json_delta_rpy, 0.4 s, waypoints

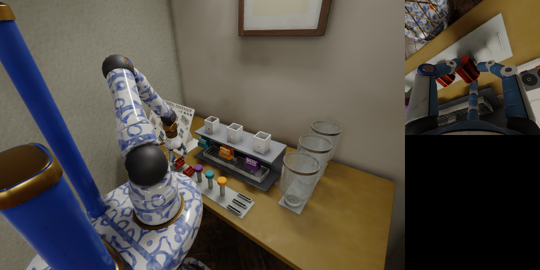R 386 267 67, 0 0 -100, 91 42 0, 38, tips 0 -31 146, 15 9 142, -25 18 146. Base. Camera -167 -394 716, 65 55 -52, 60 -79 -8

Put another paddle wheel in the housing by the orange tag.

{"arm": {"position": {"x": 29.4, "y": -38.4, "z": 74.2}, "rotation": {"roll": -0.1, "pitch": -1.4, "yaw": 0.1}, "grip": 0.16, "thumb": {"thumb_x": 0.0, "thumb_y": 9.6, "thumb_z": -2.9}, "index": {"index_x": -0.2, "index_y": 0.0, "index_z": -0.2}, "middle": {"middle_x": 8.0, "middle_y": -14.0, "middle_z": -4.0}}, "base": {"forward": -0.1, "left": -0.1, "turn_left": 0.0}}
